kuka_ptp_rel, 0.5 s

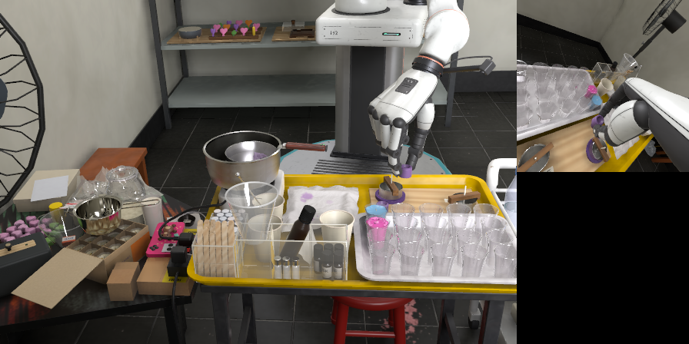R joints -28 49 98 119 -40 -45, 672 198 130, 2 1 -100, 82 -58 1, 8, tips 21 46 177, 22 87 178, 10 63 90, -14 59 80, -31 59 72. Torso joints 419. Base. Camera 1780 273 661, -84 -31 -44, -32 95 -5

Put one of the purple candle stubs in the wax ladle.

PTP_REL {A1 4.47, A2 -9.69, A3 5.02, A4 4.78, A5 -0.60, A6 -7.42}
GRIP(0.0)
SET_ring({ring_x -0.2, ring_y 1.4, ring_z -0.5})
